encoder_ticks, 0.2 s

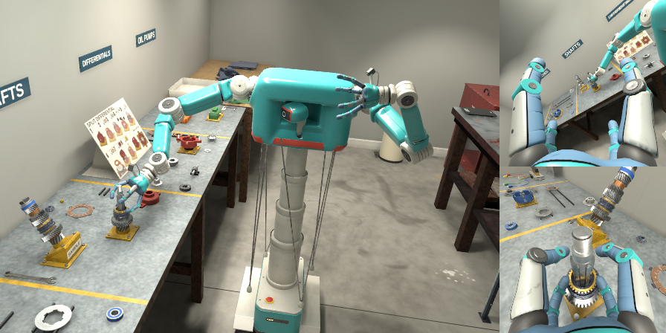R joints 27 69 -49 80 -2 -39 -128, 564 -623 134, 77 -45 -45, -63 -45 -63, 58, tips 0 -34 123, 34 0 123, 0 38 123, -38 0 123. L joints 54 41 -3 108 -66 71 -104, 417 116 566, 2 -99 -14, -99 -4 12, 126, tips 0 73 123, 73 0 123, 0 -73 123, -73 0 123. Torso joints 558. Base. Camera 1845 -17 957, -90 -10 -43, -14 99 6
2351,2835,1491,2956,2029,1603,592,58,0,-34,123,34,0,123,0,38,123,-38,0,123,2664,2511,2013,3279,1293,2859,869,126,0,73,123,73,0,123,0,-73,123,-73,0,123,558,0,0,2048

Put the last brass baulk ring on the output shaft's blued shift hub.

2349,2839,1491,2961,2032,1601,592,43,0,-34,123,34,0,123,0,0,107,-1,0,108,2664,2511,2013,3279,1293,2859,869,126,0,73,123,73,0,123,0,-73,123,-73,0,123,558,0,0,2048
